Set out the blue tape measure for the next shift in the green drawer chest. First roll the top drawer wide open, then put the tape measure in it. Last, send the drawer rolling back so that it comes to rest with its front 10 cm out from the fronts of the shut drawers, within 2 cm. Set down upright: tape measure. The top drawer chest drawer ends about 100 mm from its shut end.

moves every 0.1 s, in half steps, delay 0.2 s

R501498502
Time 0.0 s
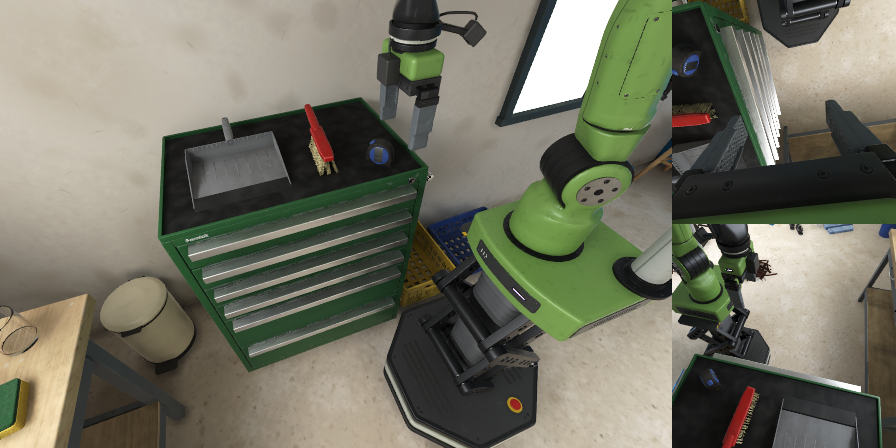C547 R527569370500600500533500406094e591504361

hold
R503500501e500490500
Re498480501
Re496470500
R501500502e494466501
Re493462500
Re491462501
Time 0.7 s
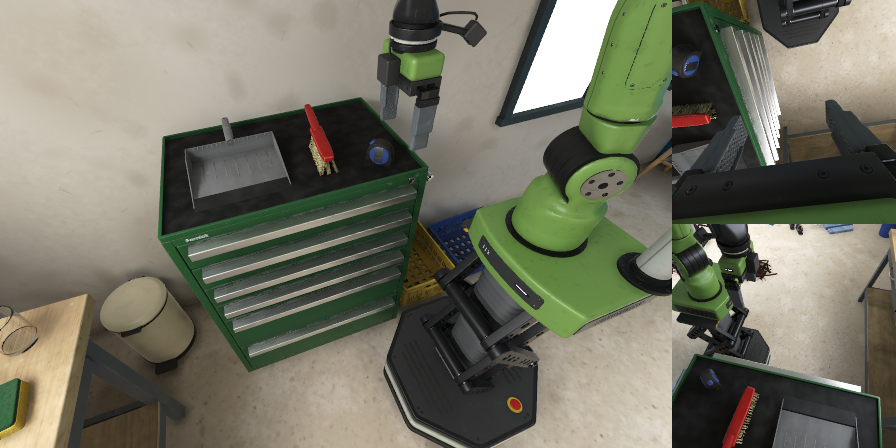C547 R527569370500600500533500406094e591501361

Re491464501
R501498502e494470501
R501496502e496478500
Re497488499
hold
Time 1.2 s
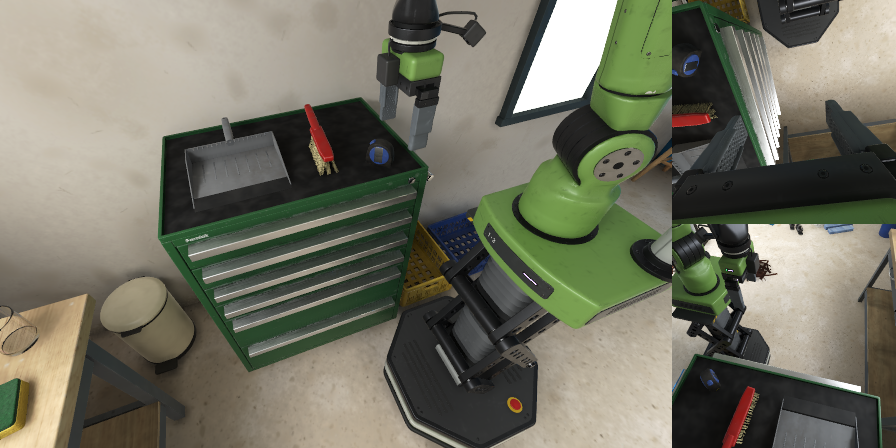C547 R527569370500600500533500406094e589492361

hold
hold
hold
hold
R488516500508498505500
R473536498515496510500
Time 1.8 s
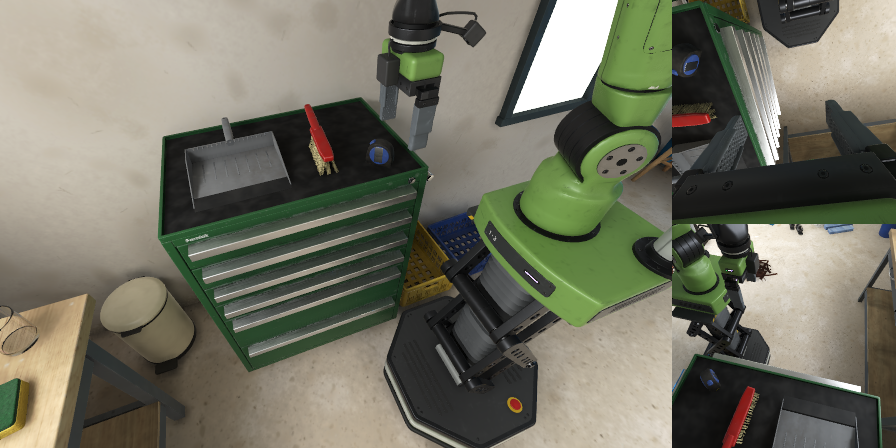C547 R527570370500600500533500406094e588490361

R459556494523494514500
R450564495529492517462
R446566495534492522500
R447564497534492522500
R450560495532490523500
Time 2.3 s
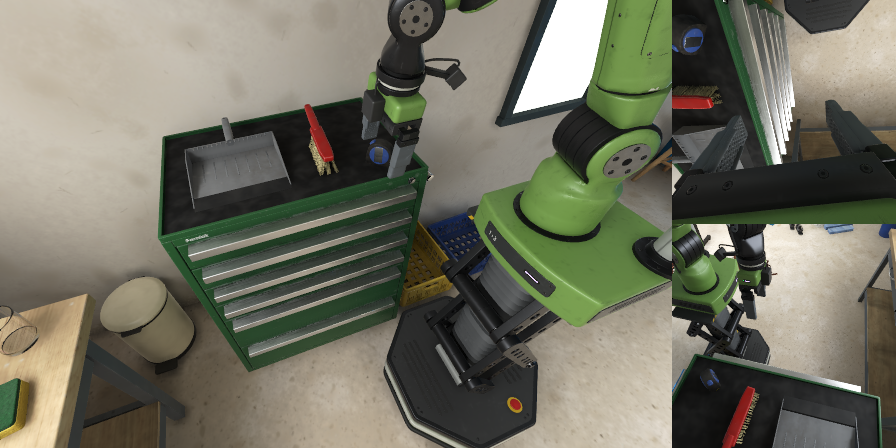C547 R519580369491599514536517408094e582492358

R451558497532490523500
R453556496534492522500
R455554495534492522500
R455552495532490523500
R455552495532490523500
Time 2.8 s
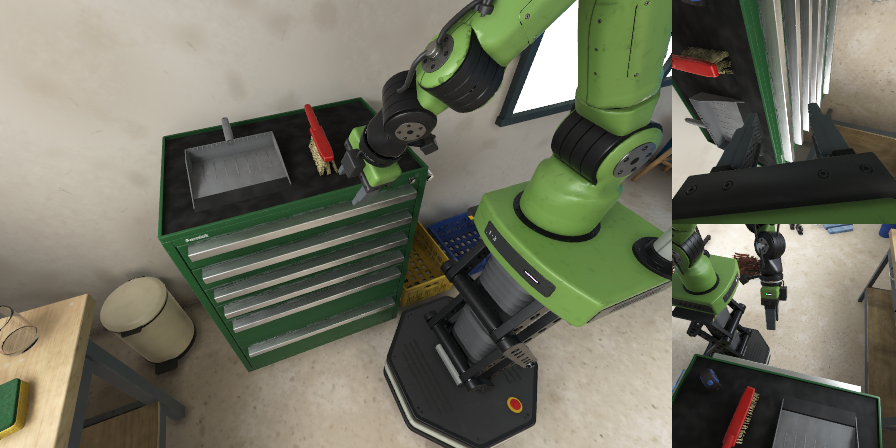C547 R506597368472587541536549421056e566499348

R456552496535492523500
R455552495535492523500
R454552493532490523500
R454552493532490523500
R455552495534492522500
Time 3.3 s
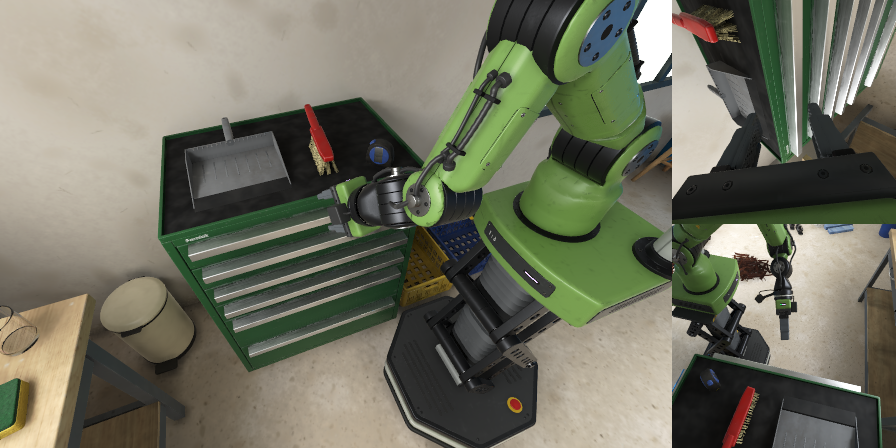C547 R493612366451562562529578445056e549519330

R452552494534492522500
R449554496532492523500
R446554500532490523500
R440552513532490523500
R433548524532492523500
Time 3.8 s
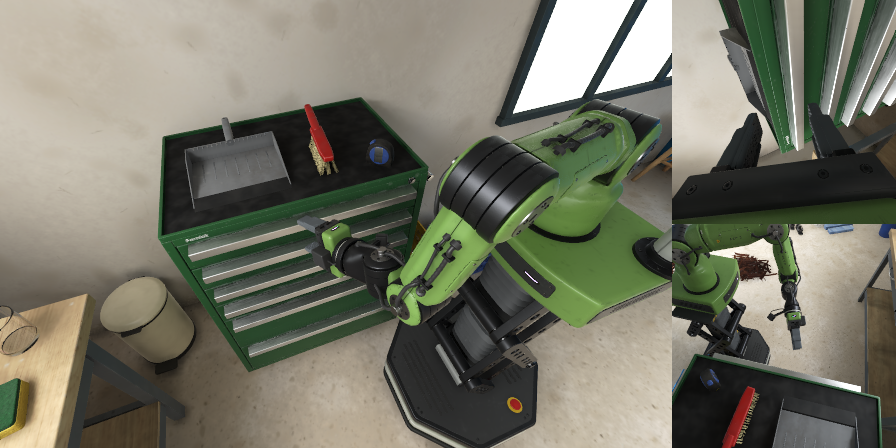C547 R481625364439535571517594469056e541552312

R427540542526494517500
R429532552519494512500
R439520553
R453512547
R464504538
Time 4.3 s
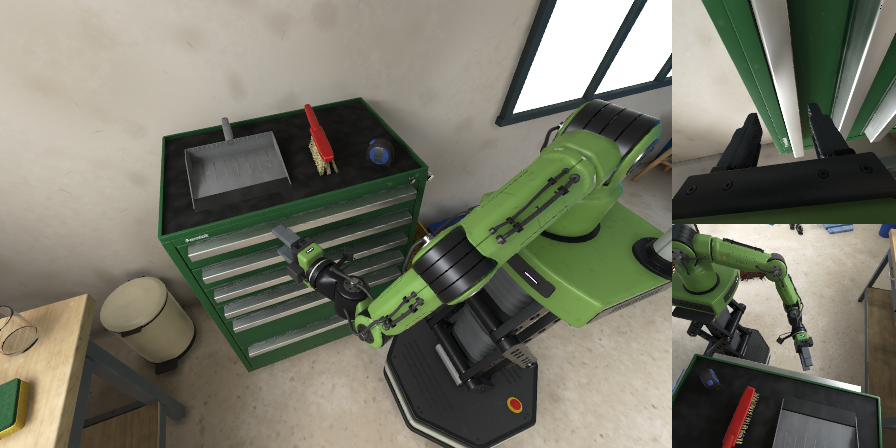C547 R462637372431505572502600495056e539590316

R475504532
R485500518
hold
R501498502
R503498501500500500460
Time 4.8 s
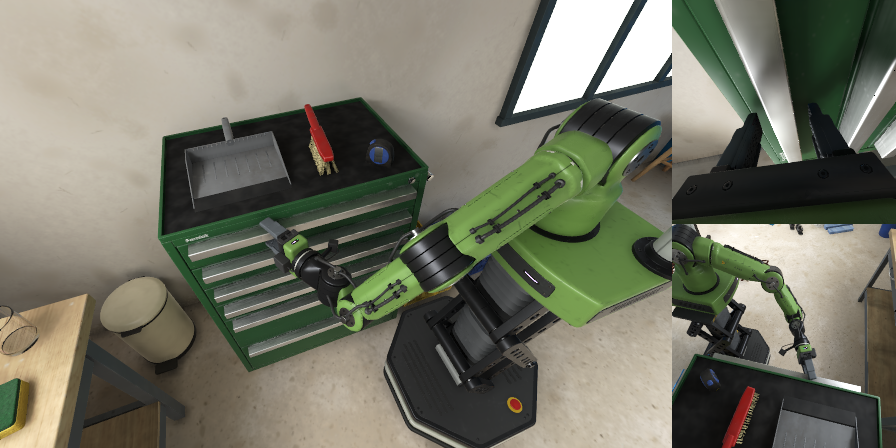C547 R455639379431505572502600495056e537597324

R501498502500500500460
R501498502500500500460
hold
R504498502500500500460
hold
hold
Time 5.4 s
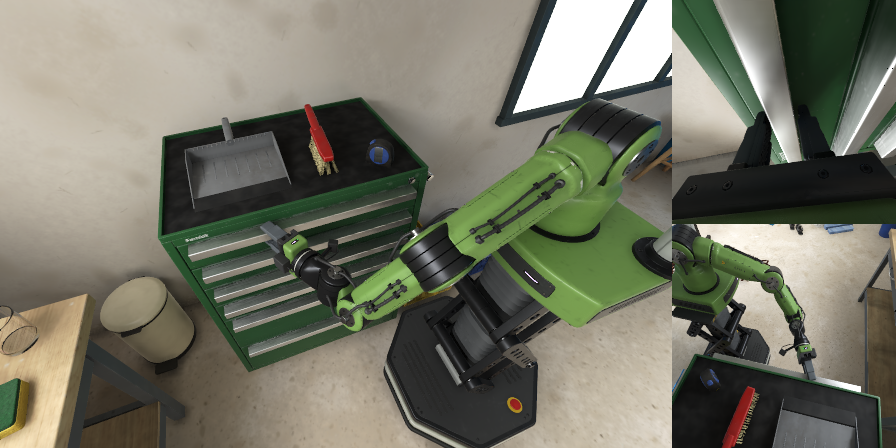C547 R455639379431505572502600495028e537597325

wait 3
R506494491
R510494478
R519494454498498501500
R527496425
R536498401495496499500
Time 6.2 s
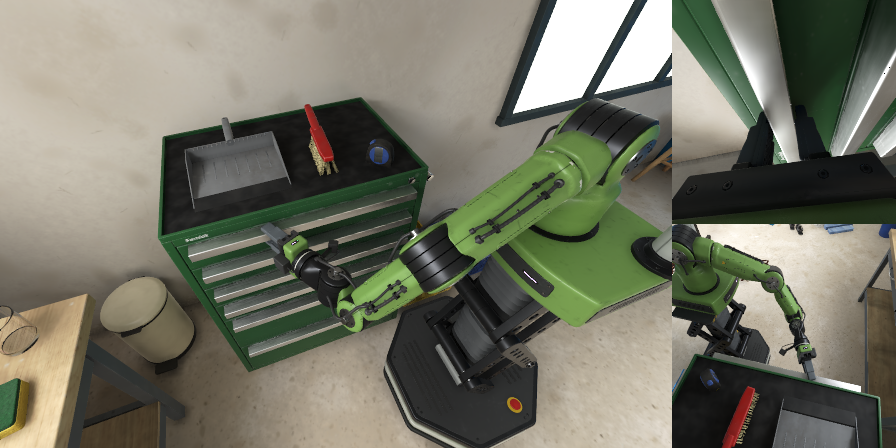C547 R455639379431505572502600495028e537597324

R541498386492494498500
R537498391491492496500
R535498399489492497500e528472450
R533498403489492497500e530472456
R533498400489492497500e536478455
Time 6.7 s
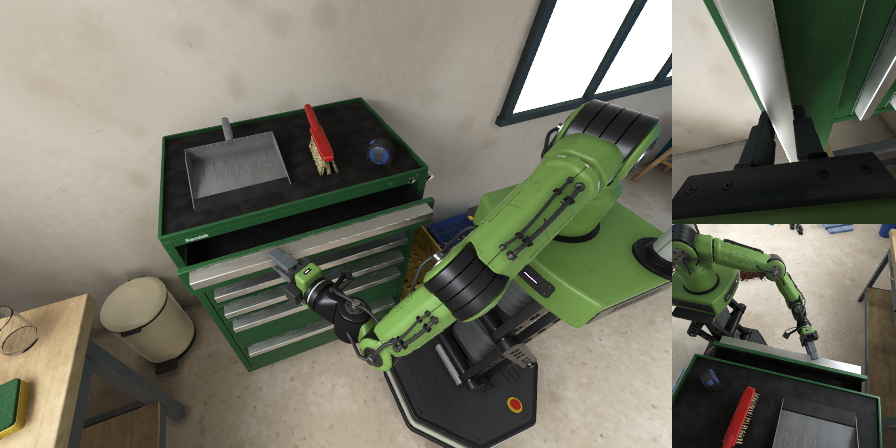C547 R463639357428507569502600493025e545594311

R533498400489492497500e546484449
R534498398487492498500e547486453
R532498399487492498500
R532500399487492498500
R531500400487490498500
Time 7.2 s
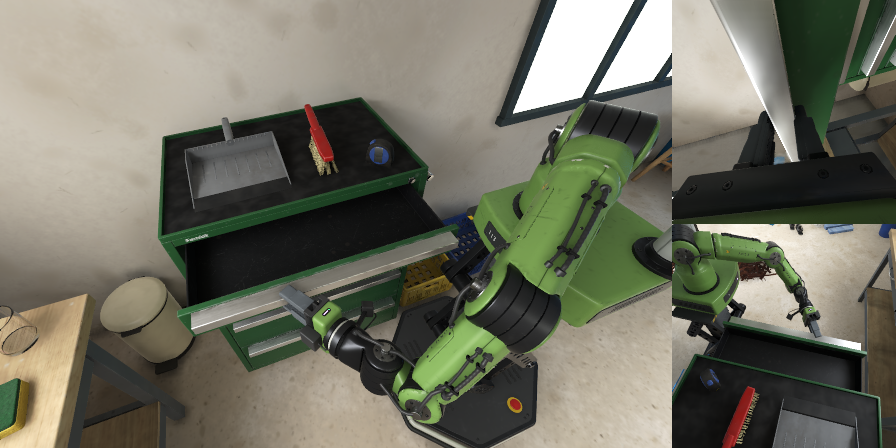C547 R472639332425512565505599487027e555591299

R531500400487490498500
R531500400487490498500
R528500404489490497500e545528485
R526500415490492499500e541532491
R520500429e529534501
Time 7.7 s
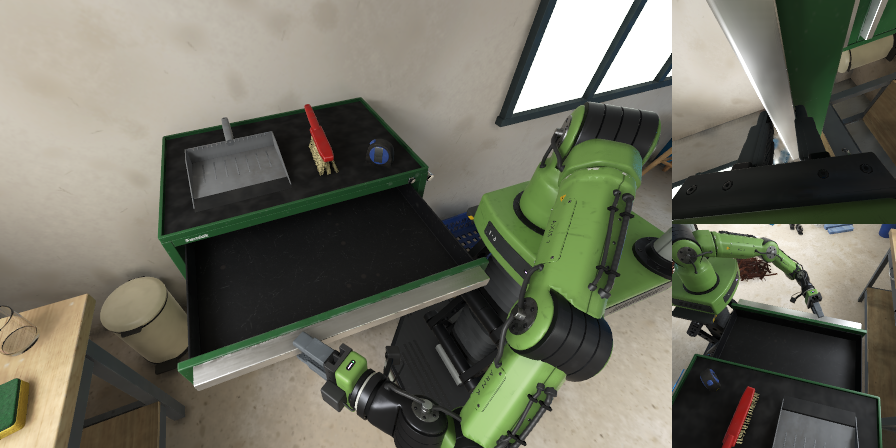C547 R481639306422518560507598480028e567596292

R512502453
R506502471
hold
R499502494
hold
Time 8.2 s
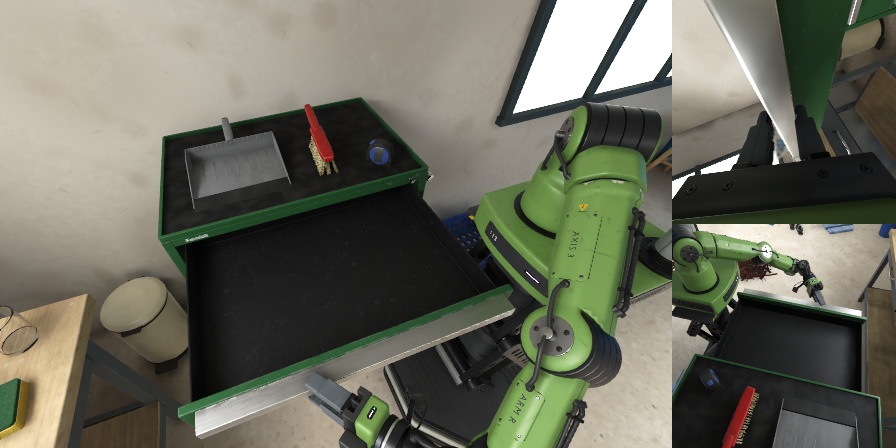C547 R486639291421520557508597477028e574603292

hold
R501498502500500500500
hold
hold
hold
R501498502497500499522
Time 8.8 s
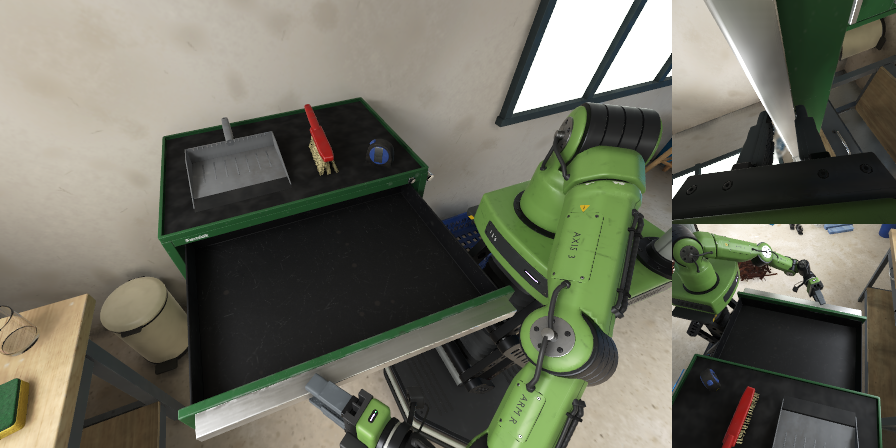C547 R486639291421519558508597478028e574604292

hold
hold
hold
hold
hold
R499496503495500499525
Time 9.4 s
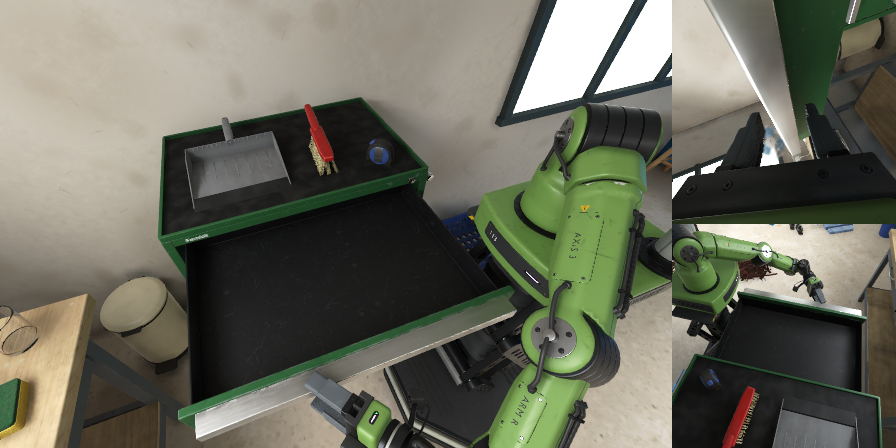C547 R486639290420520557508597478050e574604292

R502498492482502494500e500466484
R506494480472506489500
R513484471467510485500
R517464474469512484500
R518436487476512487500
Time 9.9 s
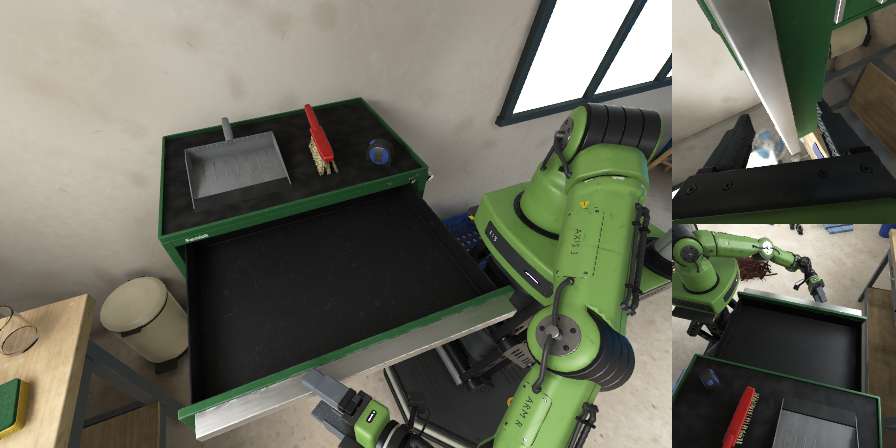C547 R486639288423529556511594467075e574598290

R516412504480512491500
R521398520481514492500
R525400538480516491500
R528414562480518491500
R527430584480518491500
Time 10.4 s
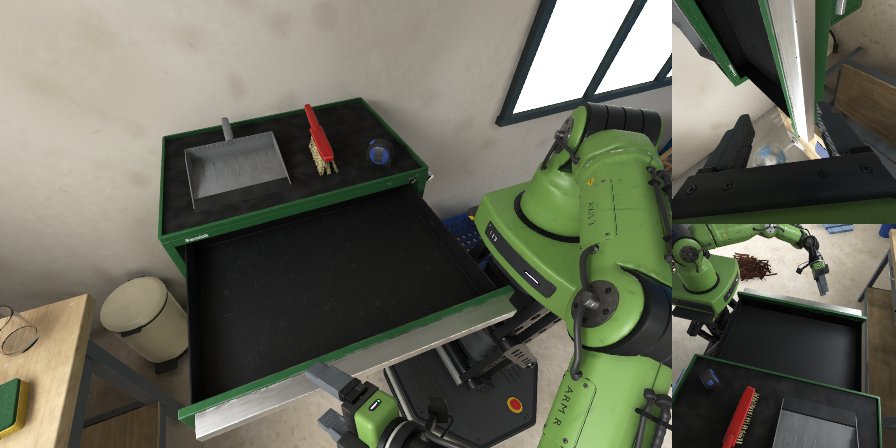C547 R490625285432548555516584448075e571569285

R528450600478520490500
R530464608477520488500
R529472611477520488500
R528474609477520488500
R529474611477522488500
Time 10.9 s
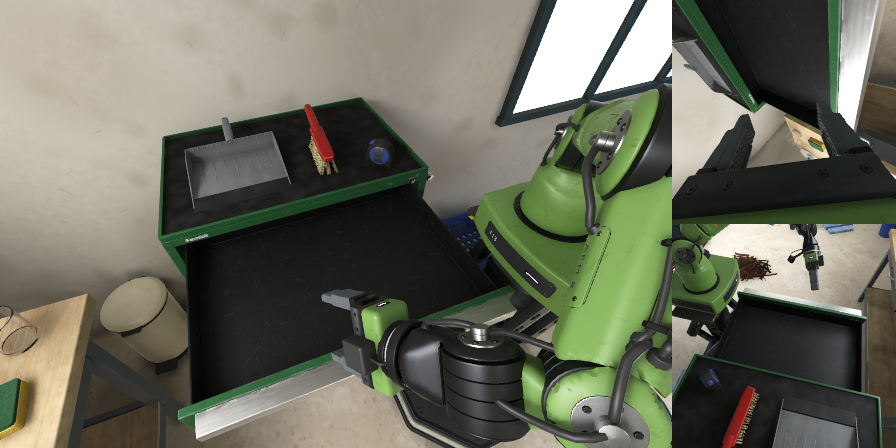C547 R497607303445563554514571431075e563530301

R529474611476522487500
R529476611476522487500
R529478611474522488500
R530480608474522488500
R529482606476520487500
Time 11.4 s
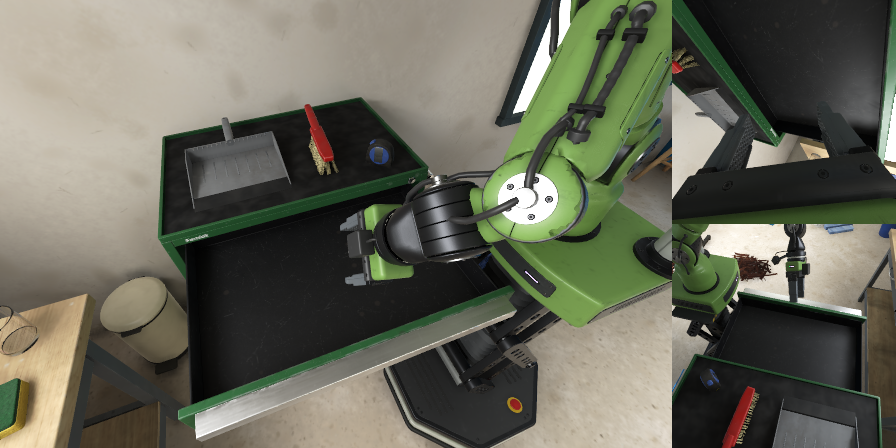C547 R504600333462580546506552415075e561508328

R530486608477520488500
R530490608477520488500
R530494608475520489500
R527498607477520488500
R527500607477518488500
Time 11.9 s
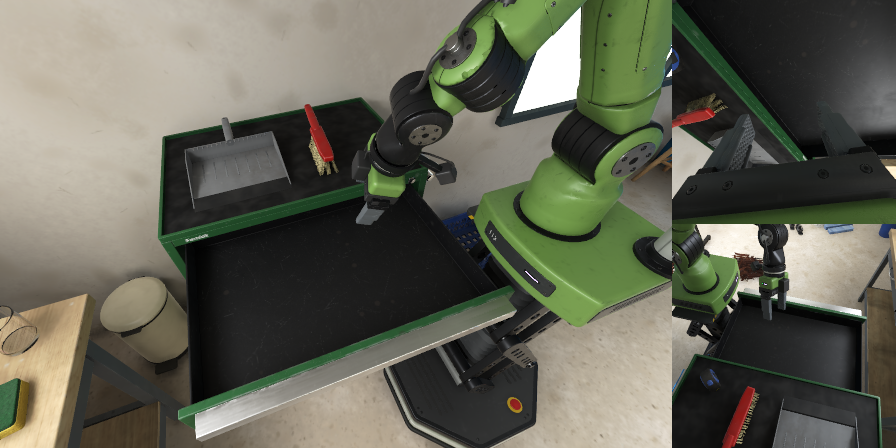C547 R512597360478592533493532406075e568498351

R527500607478518490500
R528500609479518492500
R530502608479518492500
R530502608480516491500
R527504607482514490500
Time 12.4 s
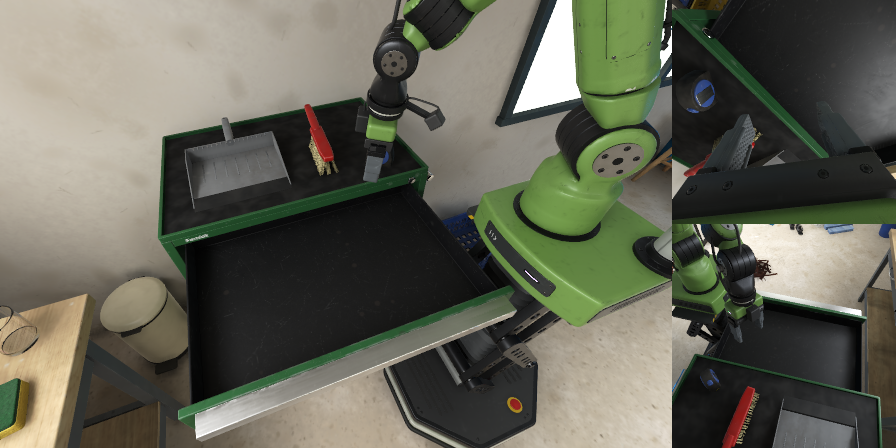C547 R518597388491598516480514403075e571496366

R527506607484514493500
R526512606488510496500
R524516602
R521516590
R517512567
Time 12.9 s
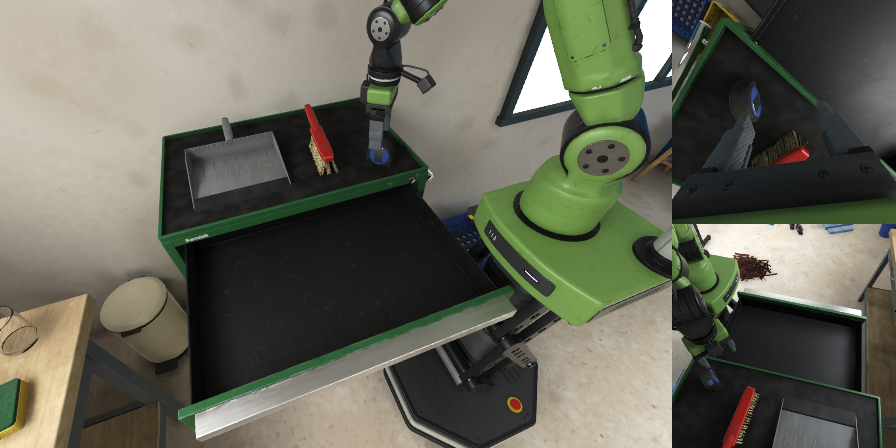C547 R525599416499600501468500405075e567502383

R510508540
R506502517
R502500503500502500500
hold
R502498499500500500500
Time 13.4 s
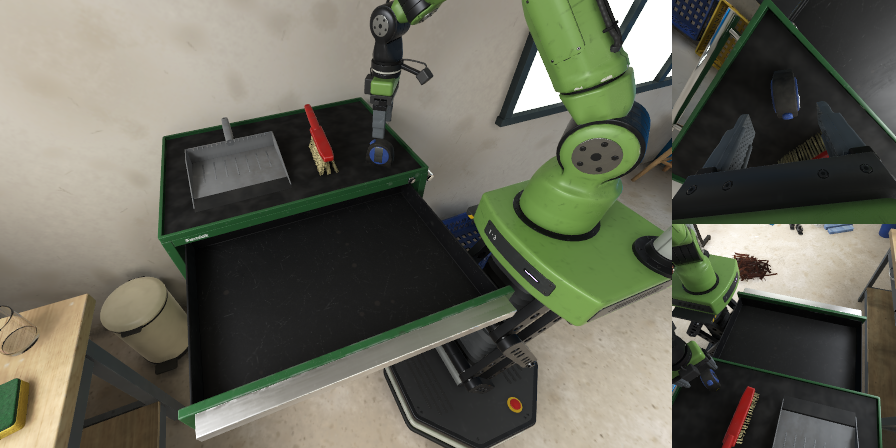C547 R528602431500600500468500405075e565507392

R502502499500502500500
R503518498500506500500
R502538496500508500500
R501556497
R501566497500504500500
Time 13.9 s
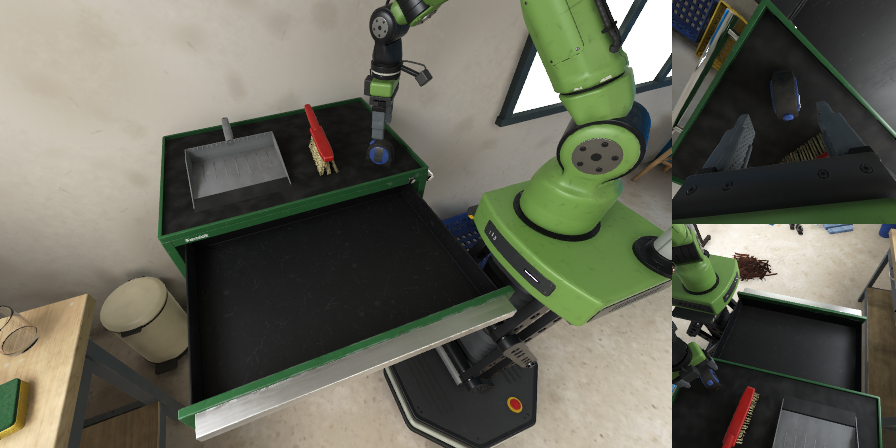C547 R528603431500600500466500406075e565508392

R501568497
R501560497
R502546496
R503528498
R503512498
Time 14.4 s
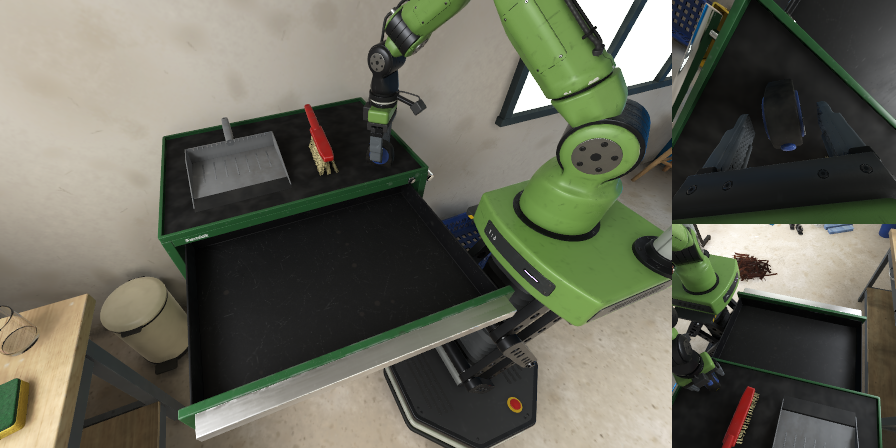C547 R528620430500600500462500407075e559515397

hold
hold
R502496499500500500460
R502496499500500500460
R503498501500500500460
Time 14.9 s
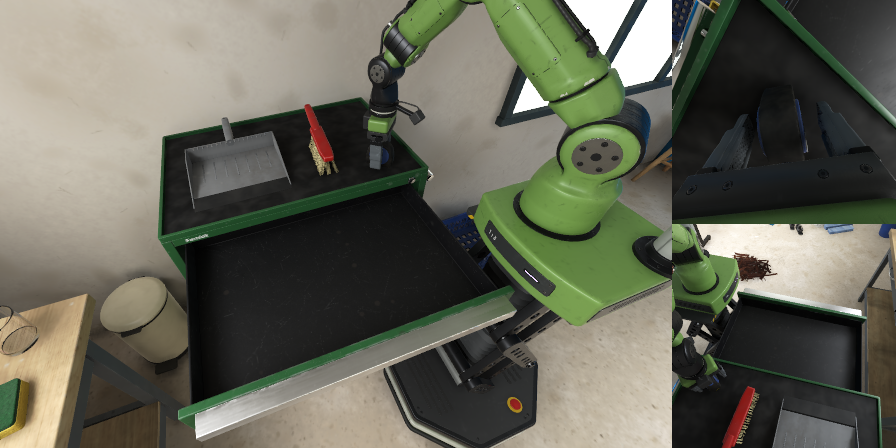C547 R528624430500600500463500407075e557517398

R503498501500500500460
R503498501501500502460
R502496499501500502463
hold
hold
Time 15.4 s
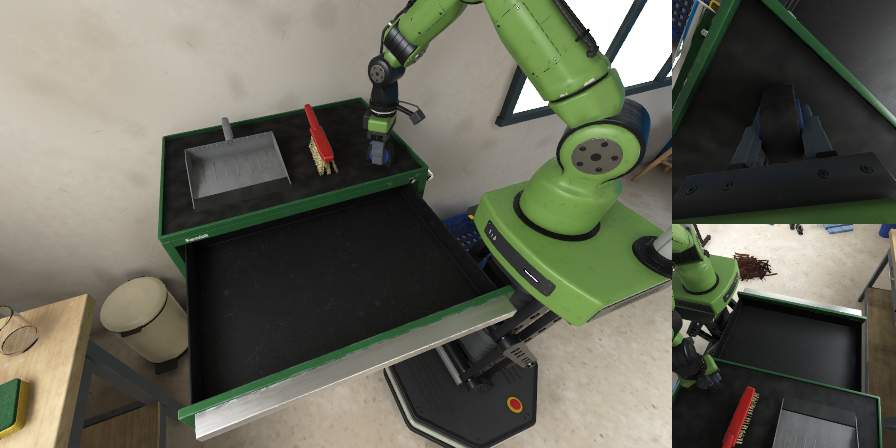C547 R528624430500600500463500407037e557517398

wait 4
R502494499
hold
hold
hold
R503476498
R505454492
R506438471500504500500
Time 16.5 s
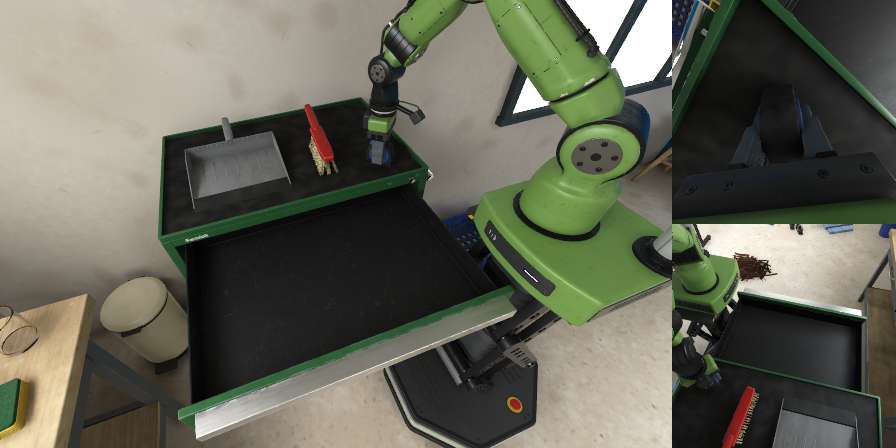C547 R528624430500600500463500407036e557517398

R505436443500510500500
R506456417500516500500
R506482398499522498500
R508500393499526498500
R507502391500528500500
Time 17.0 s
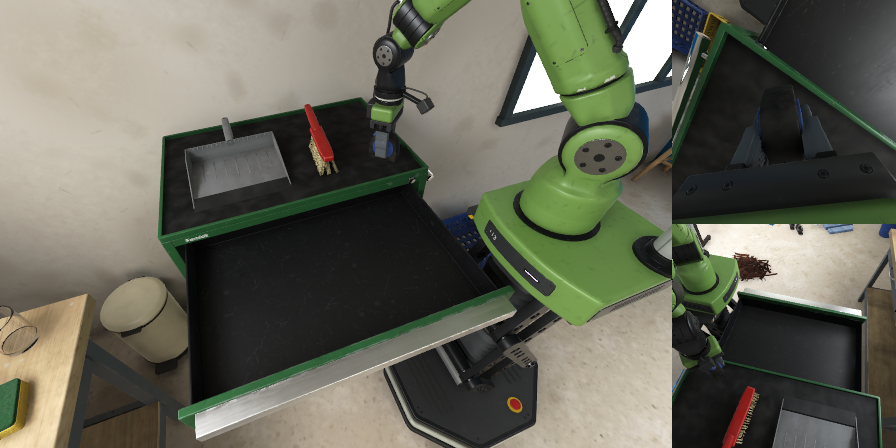C547 R529612417500600500455500411036e563507389

R508504393500528500500
R508508393500528500500
R508512393500530500500
R507518395498532501500
R508524397498532501500
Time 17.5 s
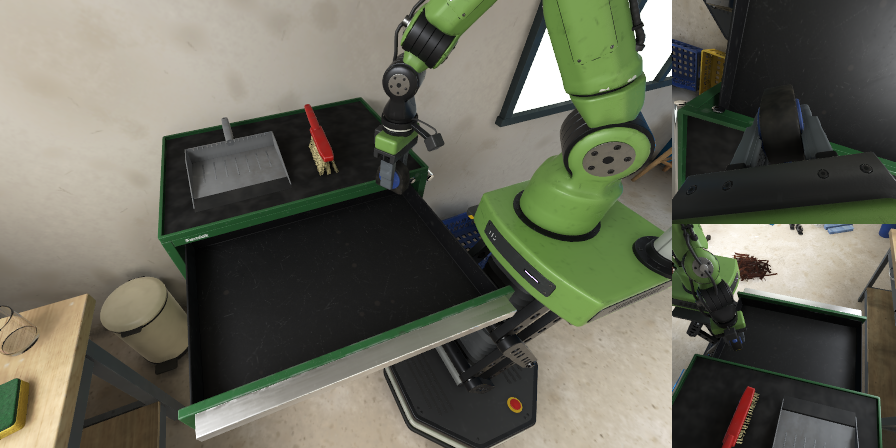C547 R530614392500600501436501423036e564502376

R509528399500530500500
R507532400500530500500
R507536400498530501500
R507538403498528501500
R508540404500526500500
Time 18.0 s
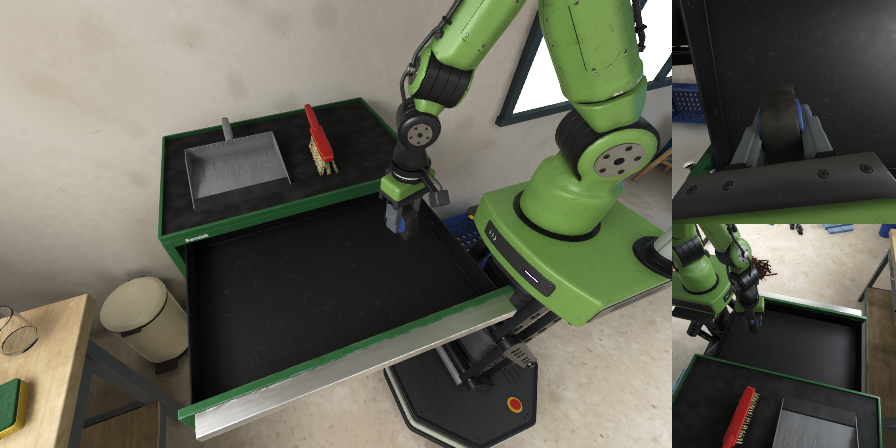C547 R532622362500600501416500446036e559503365

R506550410500526500500
R505560420498524501500
R504572444498516501500
R504576467
R503564486
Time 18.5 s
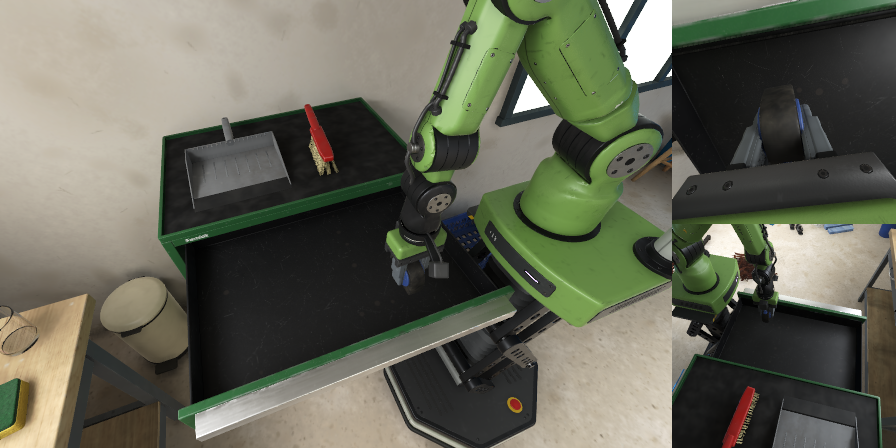C547 R533636339500600501406500466036e548513351

R502544499
R502526503
R501516502
R501506502
hold
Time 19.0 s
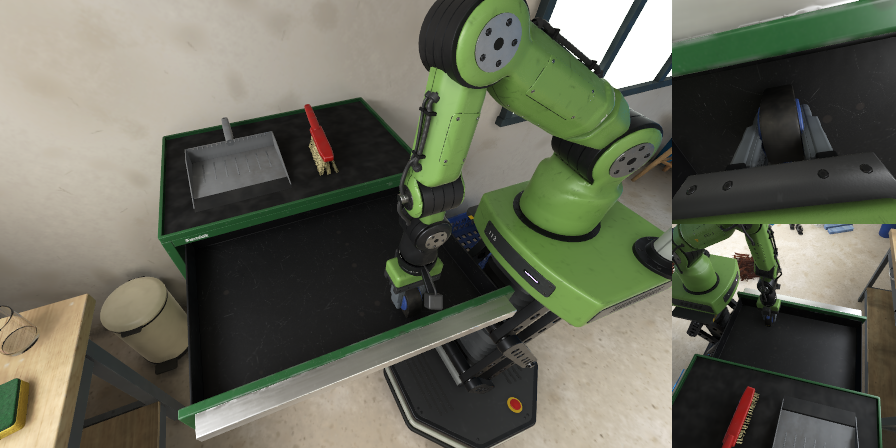C547 R534650336500600500406500467036e538527345

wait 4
R499496503
hold
hold
hold
R504498502500500500522
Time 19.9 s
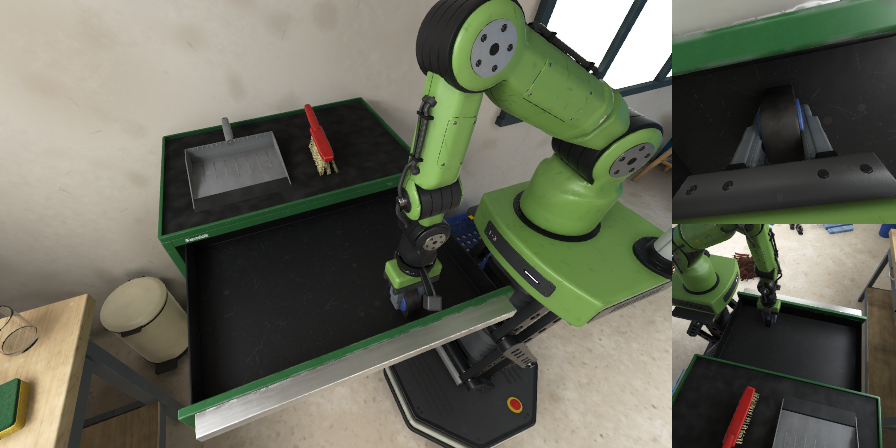C547 R533651337500600500406500467036e537528345

hold
R501498502
hold
hold
hold
R503486501
